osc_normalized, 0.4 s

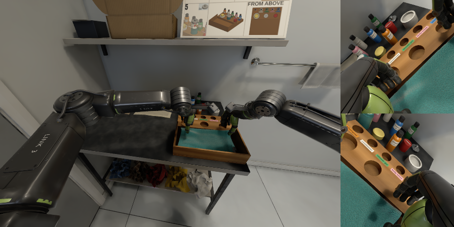R 544 -199 74, -2 4 -100, 98 20 -1, 46, tips 15 16 124, 21 77 125, 4 78 125, -13 78 122, -28 80 109. L 527 -21 76, -2 -4 -100, -98 21 1, 46, tips 15 -16 124, 21 -77 125, 4 -78 125, -13 -78 122, -27 -80 109. Base. Head 8 35. Camera 110 11 445, 81 11 -58, 14 -99 0

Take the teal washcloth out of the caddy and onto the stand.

[0.000, 0.000, 0.223, 0.000, 0.000, 0.000, 0.03, 0.000, 0.000, 0.000, 0.000, 0.000, 0.000, 0.000, 0.000, 0.000, 0.000, 0.000, 0.000, 0.000, 0.000, 0.000, -0.002, 0.000, 0.222, 0.000, 0.000, 0.000, 0.03, 0.000, 0.000, 0.000, 0.000, 0.000, 0.000, 0.000, 0.000, 0.000, 0.000, 0.000, 0.000, 0.000, 0.000, 0.000, 0.000, 0.000, 0.000, 0.000, 0.000]
